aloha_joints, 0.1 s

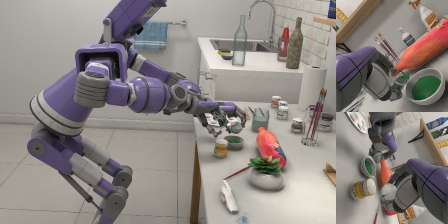R joints 41 93 -15 127 47 -22 8, 533 -299 117, 59 -15 -79, 59 75 30, 38, tips 15 18 124, 23 72 125, 6 71 125, -10 43 55. L joints 101 -1 -83 86 -6 -89 78, 625 -130 67, 55 9 -83, -84 4 -55, 43, tips 15 -15 124, 24 -72 125, 6 -73 125, -10 -43 56. Torso joints 271. Camera 353 -1591 612, -1 95 -32, 100 2 4
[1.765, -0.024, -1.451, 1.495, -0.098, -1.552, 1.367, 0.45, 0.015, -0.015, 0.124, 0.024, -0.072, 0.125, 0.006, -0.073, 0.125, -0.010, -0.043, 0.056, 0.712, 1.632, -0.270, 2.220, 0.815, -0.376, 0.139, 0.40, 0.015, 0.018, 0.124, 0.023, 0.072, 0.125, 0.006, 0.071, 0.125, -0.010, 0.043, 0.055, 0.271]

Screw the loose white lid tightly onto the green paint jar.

[1.750, 0.033, -1.413, 1.551, -0.056, -1.498, 1.471, 0.29, 0.016, -0.036, 0.121, 0.023, -0.062, 0.124, 0.006, -0.063, 0.122, -0.010, -0.043, 0.056, 0.712, 1.632, -0.270, 2.220, 0.815, -0.376, 0.140, 0.24, 0.019, 0.057, 0.110, 0.021, 0.050, 0.119, 0.006, 0.051, 0.117, -0.010, 0.042, 0.056, 0.271]
